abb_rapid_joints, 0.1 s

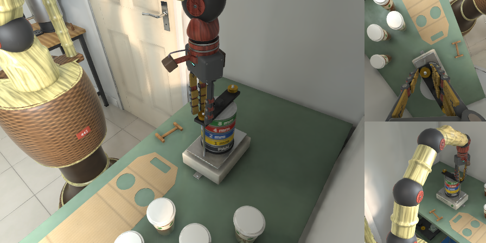R joints -11 25 24 73 0 59 -49, 685 132 257, -1 0 -100, -87 50 1, 38. Torso joints 248. Base. Camera 943 -265 675, -47 56 -69, 81 59 -7
MoveAbsJ [-11.3,25.0,23.6,72.8,0.0,59.0,-48.9], vmax, fine, tool0;
g_MoveTo 38.2;
Set_torso [247.9];
Set_base [0.0,0.0,0.0];

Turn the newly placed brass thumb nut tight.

MoveAbsJ [-11.2,24.9,23.6,72.8,0.1,58.9,-77.5], vmax, fine, tool0;
Set_base [0.0,0.1,0.0];
